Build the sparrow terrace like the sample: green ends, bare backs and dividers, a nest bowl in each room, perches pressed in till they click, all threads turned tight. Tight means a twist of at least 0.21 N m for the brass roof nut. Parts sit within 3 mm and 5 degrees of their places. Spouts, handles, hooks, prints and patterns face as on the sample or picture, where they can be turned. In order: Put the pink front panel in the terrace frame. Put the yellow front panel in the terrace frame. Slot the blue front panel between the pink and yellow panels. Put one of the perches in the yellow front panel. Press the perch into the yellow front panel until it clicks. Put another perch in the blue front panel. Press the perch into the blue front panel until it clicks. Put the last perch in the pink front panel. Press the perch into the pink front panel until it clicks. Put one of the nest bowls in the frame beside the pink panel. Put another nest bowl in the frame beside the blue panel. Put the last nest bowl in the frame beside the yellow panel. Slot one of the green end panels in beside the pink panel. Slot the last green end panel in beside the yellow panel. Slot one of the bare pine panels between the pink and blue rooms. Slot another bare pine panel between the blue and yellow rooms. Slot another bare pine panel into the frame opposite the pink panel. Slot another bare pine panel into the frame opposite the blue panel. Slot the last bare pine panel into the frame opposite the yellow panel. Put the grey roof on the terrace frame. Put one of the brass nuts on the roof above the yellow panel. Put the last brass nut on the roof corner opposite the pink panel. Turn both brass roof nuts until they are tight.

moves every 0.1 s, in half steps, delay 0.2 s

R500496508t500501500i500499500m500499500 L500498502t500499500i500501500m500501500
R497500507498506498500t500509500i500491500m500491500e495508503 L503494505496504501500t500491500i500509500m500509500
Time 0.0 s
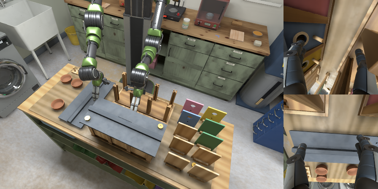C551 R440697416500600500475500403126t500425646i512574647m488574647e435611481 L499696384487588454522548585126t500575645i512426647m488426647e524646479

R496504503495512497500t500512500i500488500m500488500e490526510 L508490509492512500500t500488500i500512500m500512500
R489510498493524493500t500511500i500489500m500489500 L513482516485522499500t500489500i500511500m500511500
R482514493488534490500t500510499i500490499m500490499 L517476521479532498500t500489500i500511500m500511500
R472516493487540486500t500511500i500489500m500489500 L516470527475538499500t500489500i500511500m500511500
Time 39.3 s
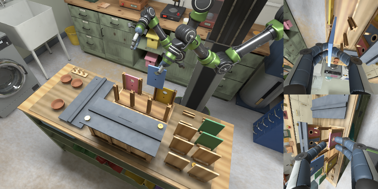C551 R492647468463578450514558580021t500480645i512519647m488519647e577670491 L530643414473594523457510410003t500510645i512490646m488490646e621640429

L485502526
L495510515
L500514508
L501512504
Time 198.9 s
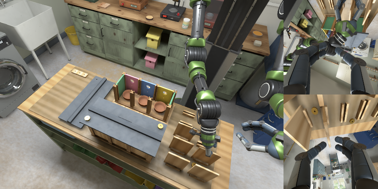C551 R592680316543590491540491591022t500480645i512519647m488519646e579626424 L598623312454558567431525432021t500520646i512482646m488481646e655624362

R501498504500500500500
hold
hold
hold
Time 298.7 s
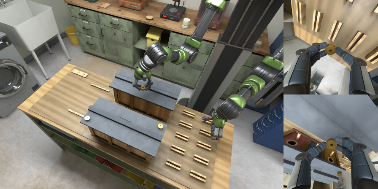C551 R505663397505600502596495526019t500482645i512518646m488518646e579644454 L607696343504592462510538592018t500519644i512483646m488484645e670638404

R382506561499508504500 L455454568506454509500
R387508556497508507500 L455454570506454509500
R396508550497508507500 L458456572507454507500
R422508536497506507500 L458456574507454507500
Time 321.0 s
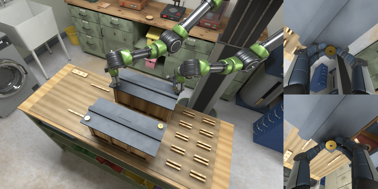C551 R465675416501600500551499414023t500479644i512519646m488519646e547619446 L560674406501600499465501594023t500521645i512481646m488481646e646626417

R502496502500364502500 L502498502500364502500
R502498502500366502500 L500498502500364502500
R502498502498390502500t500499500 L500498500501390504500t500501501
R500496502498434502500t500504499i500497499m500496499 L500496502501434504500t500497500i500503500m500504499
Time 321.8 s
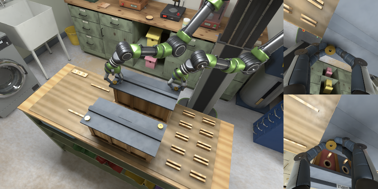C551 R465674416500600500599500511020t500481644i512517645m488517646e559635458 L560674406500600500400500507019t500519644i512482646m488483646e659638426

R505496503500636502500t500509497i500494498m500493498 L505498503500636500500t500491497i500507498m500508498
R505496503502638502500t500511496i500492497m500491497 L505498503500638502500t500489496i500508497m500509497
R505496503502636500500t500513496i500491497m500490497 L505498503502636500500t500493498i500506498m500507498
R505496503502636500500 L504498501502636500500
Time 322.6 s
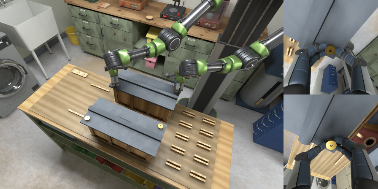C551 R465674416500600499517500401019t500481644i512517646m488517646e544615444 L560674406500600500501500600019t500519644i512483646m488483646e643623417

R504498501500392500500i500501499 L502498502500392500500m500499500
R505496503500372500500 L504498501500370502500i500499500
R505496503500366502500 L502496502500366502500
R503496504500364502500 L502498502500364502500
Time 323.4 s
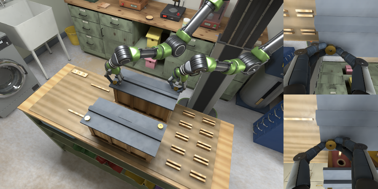C551 R465674416501600500598499479023t500478644i512518645m488519646e556631453 L560674406501600500407501538023t500522644i512481646m488481646e656636423

R502498502500498502500t500510497i500493498m500492498 L502498502500498502500t500489496i500510497m500510496
R505498503500562500500t500515495i500489497m500488496 L504500501500562500500t500488496m500510496
R504498501500606500500t500512496 L504500501500606500500t500493498i500506498m500506498
R504498501500628500500t500513496m500489497 L502498502500628500500t500491497i500507498m500507498
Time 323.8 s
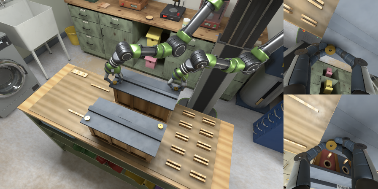C551 R465674416500600500599500511020t500480644i512517645m488518646e558635457 L560674406500600500400500507019t500519644i512483646m488484646e659638426

R503496504500636502500i500492498 L505498503500636500500t500490497i500508498m500508498
R503496504500638502500 L505498503502638500500t500488496i500510497m500510497
R503496504502638502500t500513495 L504498501502638500500
R505496503502636500500 L504498501504638499500t500487496i500511497m500511497
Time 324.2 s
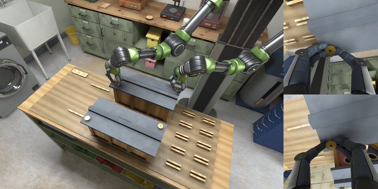C551 R465674416501600499580499439019t500481644i512516645m488517646e554629451 L560674406500600499432501573019t500519644i512483646m488484646e654634421

R505496503502612500500t500506498i500495498m500494498 L505498503504612499500t500494498i500505498m500505498
R505496503502568500500t500499500i500499500m500499500 L503498504502568500500t500500499i500499500m500499500
Rt500498500i500501500m500502500 Lt500502500i500498500m500498500
Rt500498500i500502500m500502500 Li500498500
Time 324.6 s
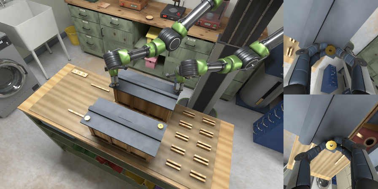C551 R465674416500600499516499401019t500481644i512517646m488517646e544615444 L560674406500600500501500600019t500519644i512483646m488484646e643623417

Rm500502500 Lm500499500
hold
Ri500501500
Rt500501500 Lt500499500
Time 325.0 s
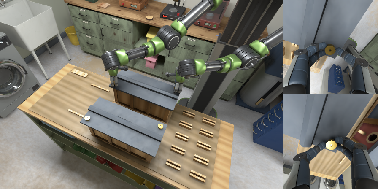C551 R466674416500600500510500400024t500479644i512519646m488519646e542612443 L560674407500600500508500600023t500521644i512481646m488481646e642620416

R504498501500476500500 L504498501500476500500
R502498502500432500500 L502498502500432500500m500501499
R502498502500392500500 L502498502500392500500t500499500
R504496501500370500500 L504498501500370502500
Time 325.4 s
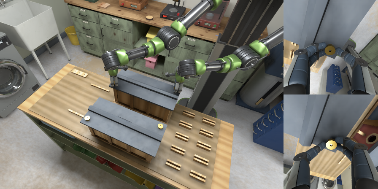C551 R465674416500600500518500402024t500479644i512520646m488520646e542612444 L560674406500600500500500600023t500521644i512481646m488481646e642621416

R504496501500364502500 L504496501500364502500
R502496502500364502500t500501500 L504498501500364502500
R502498502500364502500 L502498502500364502500m500501500
R500498502500366502500 L500498500500366502500t500498500
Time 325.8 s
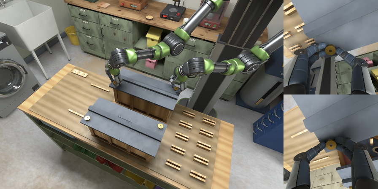C551 R465674416501600500581499442024t500479644i512520646m488519646e552626449 L560674406501600500430501572023t500521644i512481646m488481645e652632420

R500498502498390502500t500500501m500499500 L500498500499390504500t500502501i500499500m500498501
R502496500498434502500t500506499i500495499m500494499 L500498500499434504500t500496499i500504499m500502500
R502496502498496502500t500512496i500490497m500489497 L504498501500496502500t500491497i500508498m500507498
R505498503500562500500t500513495i500489497m500488496 L505498503500562500500t500488496i500511497m500510497
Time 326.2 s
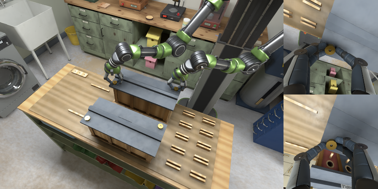C551 R465674416500600500599500512023t500479645i512520646m488520646e558634457 L560674406500600500400500505023t500521645i512480646m488481646e659638425

R505498503500606500500t500509497i500493498m500492497 L505498503500608498500t500492497i500507498m500507498
R504498501500630500500 L505498503500630500500t500490497i500507498m500507498
R505496503500636502500t500510497m500492498 L505498503500636500500
R505496503502638502500t500511496i500492498m500491497 L505498503502636500500t500488496i500508497m500508497
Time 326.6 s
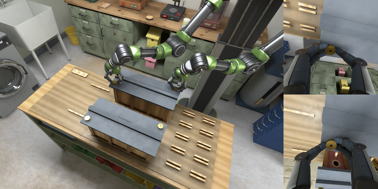C551 R465675416501600500597499477018t500481644i512517645m488517646e557633455 L560674406501600500409501541018t500519644i512483645m488483645e658637424

R503496504502636500500t500513495i500491497m500490497 L505498503502636500500t500487496i500509497m500509497
R505496503502636500500i500490497m500489496 L504498501502636500500
R505496503502612500500t500507498i500495499m500494499 L505498503502612500500t500494498i500505499m500505499
R505496503502568500500t500499500i500500499m500501500 L505496503502568500500t500501500i500500501m500500501
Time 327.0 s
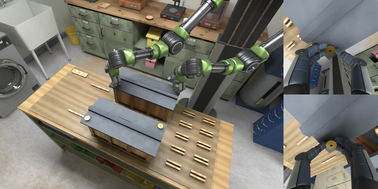C551 R465675416500600499548499412018t500482644i512517646m488516646e549623447 L560674406500600499468501595018t500518644i512483645m488483645e649629418

R505496503502504500500t500498500i500502500m500502500 L504498501502502500500t500502500i500499500m500499500
R502496502500438500500t500497500i500503500m500503500 L504498501500438500500t500502500i500499500m500499500
R504496501500392500500i500502500 L502498502500392500500i500499499m500499499
R504496501500370500500 L502498502500370502500
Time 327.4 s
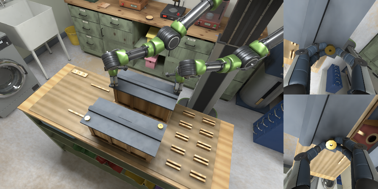C551 R465675416500600500518500402022t500480644i512519646m488518646e542612443 L560674406500600500500500600021t500520644i512482646m488482646e642621416

R505496503500366502500 L502498502500364502500
R502498502500364502500i500501500m500502500 L502498502500364502500
R502498502500364502500 L502498502500366502500
R502498502500364502500 L500498500498366502500
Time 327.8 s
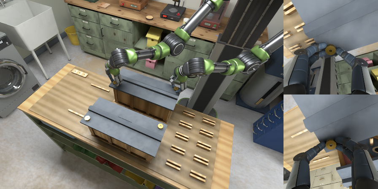C551 R465674416501600500581499441025t500478644i512520646m488520646e552626449 L560674406501600500430501572023t500521644i512481646m488481645e652632420

R500498502498390502500t500502501i500497501m500496500 L500498500498390502500t500502501i500498501m500498501
R500496502498434502500 L500496502498432502500t500498500i500501500m500501500
R502496502500498502500t500498501 L502498502500496502500t500492498i500506499m500506499
R504498501500562500500t500501500i500500499m500499500 L504498501500562500500t500485495i500511497m500512497
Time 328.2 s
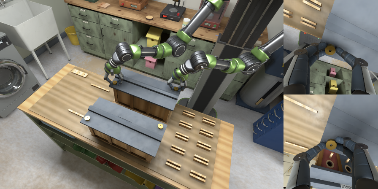C551 R465674416500600500599500512024t500479645i512520646m488520646e558634457 L560674406500600500400500506025t500522645i512480646m488480646e659638425

R504498501500608500500t500506497i500496498m500495498 L504500501500608500500
R502498502500628500500t500512496i500493497m500492497 L504498501500630500500t500486495i500511497m500510497
R501496504500634502500t500512495i500492497m500491496 L504498501500636500500
R503496504502636502500t500511496 L504498501502638500500
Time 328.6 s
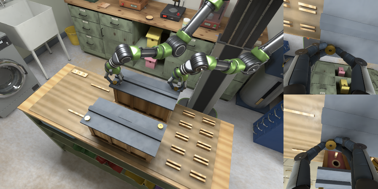C551 R465675416501600500597499476021t500480645i512517645m488517646e557633455 L560674406501600500408501540018t500519644i512483646m488484646e658637424

R503496504502636502500t500512496i500491498m500490497 L504498501502638500500
R504494501502636500500i500491497 L504498501502638500500
R505494503502612502500t500506499i500495499m500495499 L505498503504614499500t500493498i500505499m500505499
R503494504502568502500t500500499i500500499m500501500 L505496503504570499500t500499500i500499500m500500501
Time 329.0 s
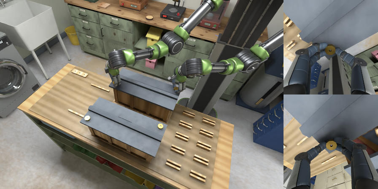C551 R465675416500600500548499412018t500482644i512517645m488517646e549623447 L560674406500600499467501595018t500519644i512483646m488484646e649629418

R502496502500504500500t500498500i500502500m500502500 L502498502502504500500t500502500i500499500m500499500
R502496502498438500500 L502498502500440500500t500502500i500498500m500498500
R502496502498392500500 L502498502500394500500
R504496501500370500500 L505498503500372502500
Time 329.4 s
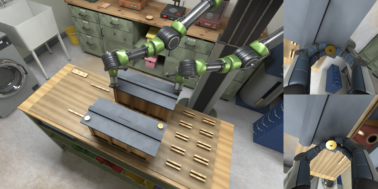C551 R465675416500600500518500402022t500480644i512518645m488518646e542612443 L560674406500600500499500600021t500521644i512482646m488482646e642621416

R504496501500364502500 L504498501500366502500
R502498502500364502500 L502498502500364502500
R502498502500364502500 L500498502500364502500
R502498502500366502500 L500498502500364502500
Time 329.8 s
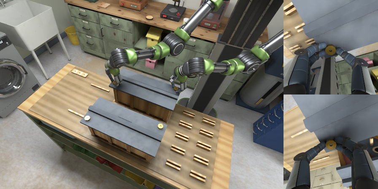C551 R465674416501600500581499442023t500479644i512519646m488519646e552626449 L560674406501600499430501572024t500522644i512481646m488481646e652632420

R502498502500390502500i500500501 L502498502501390504500i500501500m500501500
R500496502498434502500t500506498i500496499m500495498 L502496502499434504500t500494498i500506498m500506498
R502496502498496502500t500512496i500491497m500490497 L504498501498498502500t500488496i500511497m500511497
R502498502500562500500t500513495i500489496m500488496 L502498502500562500500i500509497m500509497
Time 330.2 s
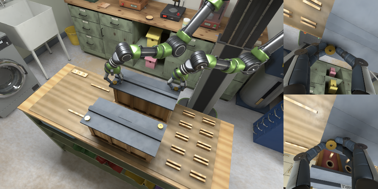C551 R465674416500600501599500512023t500479644i512519646m488519646e558634457 L560674406500600500400500505023t500522644i512481646m488481646e659638425

R504498501500606500500 L502498502500608498500i500509497m500509497
R504496501500630500500t500513496 L502498502500628500500t500492498i500507498m500506498
R505496503500636502500t500512496 L505498503500634500500
R503496504502638502500 L505498503502636500500t500491498i500508498m500508498
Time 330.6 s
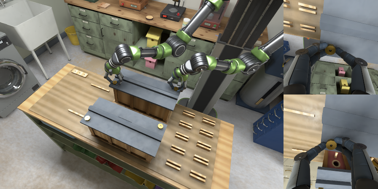C551 R465675416501600500597499477019t500481644i512517645m488517645e557633455 L560674406501600499409501541018t500519644i512484646m488484646e658637424

R503496504502638502500 L505498503502638500500t500489496i500509497m500509497
R502496502502638500500 L505498503502638500500t500490497i500508498m500508498
R505496503502612500500t500506498i500495499m500495499 L505498503502612500500t500495499i500504499m500504499
R505494503502568500500t500501500i500499500m500501500 L503498504502566500500t500501500i500500499m500500499
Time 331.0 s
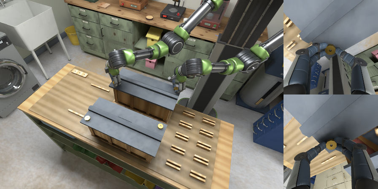C551 R465675416500600499548499412019t500481644i512517645m488517645e550623447 L560674406500600499468501595018t500519644i512483646m488484646e649629418

Rt500499500i500501500m500502500 L503498504502528500500t500502500i500499500m500499500
Rt500499500 Lt500503500i500498500m500498500
R505496503 Li500499500
L504498501t500501500
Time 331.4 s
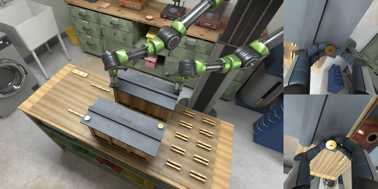C551 R465674416500600500511500401023t500479644i512519646m488519646e542612443 L560674406500600500508500600021t500520644i512481646m488482646e642621416

Lt500499500
Lt500498500
hold
R504496501500494500500 L502498502500492500500
R504498501500456500500i500499499 L502498502500454500500
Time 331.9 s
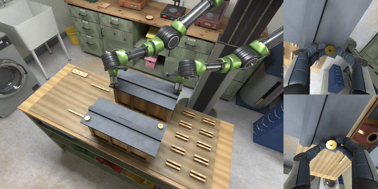C551 R465674416500600500510500401023t500479644i512519646m488519646e542612443 L560674407500600500508500600023t500521644i512481646m488481646e642620416

R502498502500410500500 L502498500500410500500
R505498503500378500500 L504498501500378500500
R505496503500368502500i500498499 L504498501500366502500
R505496503500366502500 L504498501500364502500m500501499
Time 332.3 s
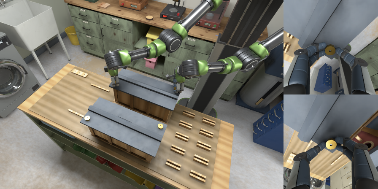C551 R465675416501600500542499409023t500479644i512520645m488519646e545617445 L560674406501600500475500597023t500521644i512481646m488480646e645624417

R502496502500364502500 L502498500500364502500t500499499
R500498500500364502500i500499500 L500498500500364502500
R500498500500372502500t500497501i500500502m500498501 L500498500498372502500t500502501i500502501m500502501
R502498500498410502500i500504502m500501501 L500498500498412502500t500499501i500502500m500500501
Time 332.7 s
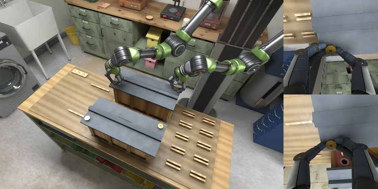C551 R465674416501600500595499469023t500479644i512518645m488519646e555630452 L560674406501600500412501547023t500521644i512481646m488481646e655635422

R502496502498462502500t500503499i500499500m500498499 L502498502498462502500t500493498i500506498m500505499
R503498504500532500500t500511497i500493498m500493498 L502498502500532500500t500486495i500510496m500510496
R503498504500586500500t500516494i500489496m500489496 L505498503500586500500t500489496i500508497
R502498502500620500500t500511497i500492498m500492498 L505498503500622500500t500491497i500507498m500507498
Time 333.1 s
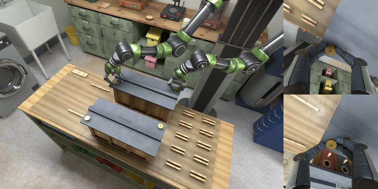C551 R465674416500600500599500515023t500479644i512520646m488519646e558635458 L560674406500600500400500502020t500520644i512482646m488481646e659638426

R505496503500634502500i500493498m500491498 L505498503500634500500t500491497i500507498m500508498
R505496503500636502500t500511497i500492498m500490497 L505498503502636500500t500489497i500508498m500509498
R505496503502638502500t500512496i500491497 L505498503502636500500t500488496i500509497m500510497
R505496503502636500500t500513495i500491497m500489496 L504498501502636500500t500487495i500510496
